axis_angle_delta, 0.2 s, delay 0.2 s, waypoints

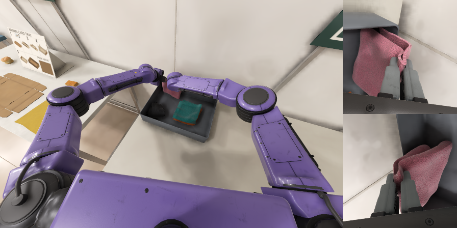R 700 32 955, 72 -5 -70, -68 18 -71, 11. L 726 129 955, 64 -31 -70, 68 -18 71, 9. Base. Head 7 57. Camera 120 9 1486, 54 7 -84, 12 -99 0

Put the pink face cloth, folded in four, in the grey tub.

right position: -4.1 1.0 -1.3; rotation: 0.26 0.03 -0.97 0.2; gripper: 0.6
left position: -4.1 1.2 -1.3; rotation: 0.60 -0.13 -0.79 0.2; gripper: 0.5
base: 0.0 0.0 0.0
head: -0.8 -0.1
